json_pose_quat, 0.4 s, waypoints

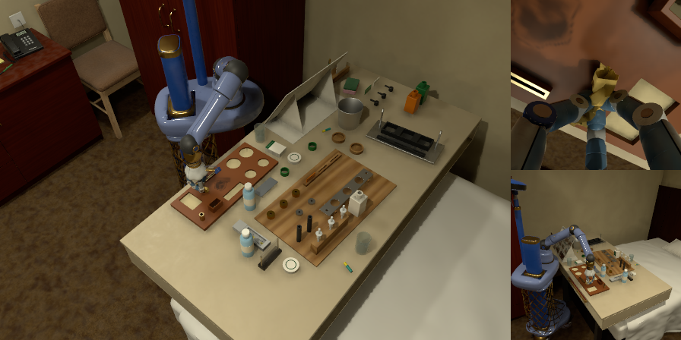R -97 -491 915, 1 0 -100, -69 -72 -1, 1, tips 0 -8 148, 7 5 148, -7 4 148. Base. Camera 72 -1705 2332, 4 67 -74, 99 -11 -5
{"arm": {"position": [-0.097, -0.491, 0.915], "rotation": [0.003, -0.928, 0.372, -0.006], "gripper": 0.001, "thumb": [0.000, -0.008, 0.148], "index": [0.007, 0.005, 0.148], "middle": [-0.007, 0.004, 0.148]}, "base": [0.000, 0.000, 0.000]}

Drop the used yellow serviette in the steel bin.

{"arm": {"position": [0.022, -0.434, 0.960], "rotation": [0.003, -0.906, 0.422, -0.003], "gripper": 0.029, "thumb": [0.000, 0.017, 0.132], "index": [-0.024, -0.013, 0.124], "middle": [0.021, -0.012, 0.124]}}
